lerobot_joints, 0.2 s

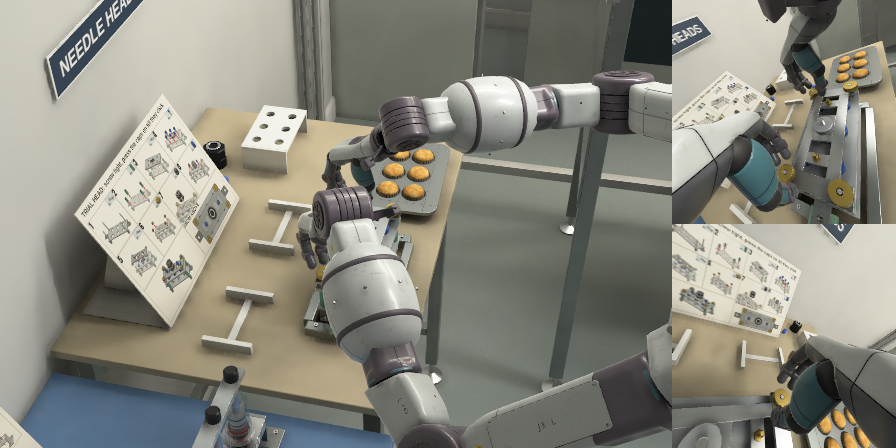R joints 67 44 -62 95 34 -78 64, 792 -253 143, 1 0 -100, 95 -31 1, 38, tips 21 29 154, 34 87 154, 9 87 154. L joints 56 17 -44 92 37 -77 12, 748 -42 140, 0 0 -100, -82 58 0, 38, tips 21 -29 153, 34 -87 154, 9 -87 154. Torso joints 554. Base. Camera 117 1130 1349, 35 -68 -64, -90 -44 -3
{"right_j1.pos": 67.3, "right_j2.pos": 43.8, "right_j3.pos": -61.8, "right_j4.pos": 95.0, "right_j5.pos": 33.7, "right_j6.pos": -78.2, "right_j7.pos": 64.0, "right_grip.pos": 32, "right_thumb_x.pos": 21.2, "right_thumb_y.pos": 28.5, "right_thumb_z.pos": 153.6, "right_index_x.pos": 33.8, "right_index_y.pos": 87.4, "right_index_z.pos": 154.4, "right_middle_x.pos": 8.7, "right_middle_y.pos": 87.2, "right_middle_z.pos": 154.2, "left_j1.pos": 55.9, "left_j2.pos": 17.5, "left_j3.pos": -44.4, "left_j4.pos": 92.4, "left_j5.pos": 37.2, "left_j6.pos": -77.1, "left_j7.pos": 11.7, "left_grip.pos": 32, "left_thumb_x.pos": 21.3, "left_thumb_y.pos": -28.7, "left_thumb_z.pos": 153.1, "left_index_x.pos": 33.9, "left_index_y.pos": -87.4, "left_index_z.pos": 154.3, "left_middle_x.pos": 9.3, "left_middle_y.pos": -87.2, "left_middle_z.pos": 154.1, "t1.pos": 554.5, "forward.pos": 0.0, "left.pos": 0.0, "turn_left.pos": 0.0}

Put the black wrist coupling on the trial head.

{"right_j1.pos": 68.4, "right_j2.pos": 44.0, "right_j3.pos": -61.0, "right_j4.pos": 95.8, "right_j5.pos": 34.7, "right_j6.pos": -79.8, "right_j7.pos": 63.4, "right_grip.pos": 32, "right_thumb_x.pos": 21.4, "right_thumb_y.pos": 28.6, "right_thumb_z.pos": 153.7, "right_index_x.pos": 33.7, "right_index_y.pos": 87.8, "right_index_z.pos": 154.5, "right_middle_x.pos": 8.7, "right_middle_y.pos": 87.4, "right_middle_z.pos": 154.3, "left_j1.pos": 57.0, "left_j2.pos": 17.4, "left_j3.pos": -44.0, "left_j4.pos": 93.2, "left_j5.pos": 37.9, "left_j6.pos": -78.8, "left_j7.pos": 12.1, "left_grip.pos": 32, "left_thumb_x.pos": 21.2, "left_thumb_y.pos": -28.8, "left_thumb_z.pos": 153.1, "left_index_x.pos": 33.2, "left_index_y.pos": -87.8, "left_index_z.pos": 154.3, "left_middle_x.pos": 9.4, "left_middle_y.pos": -87.1, "left_middle_z.pos": 154.1, "t1.pos": 554.7, "forward.pos": -0.1, "left.pos": -0.1, "turn_left.pos": 0.0}
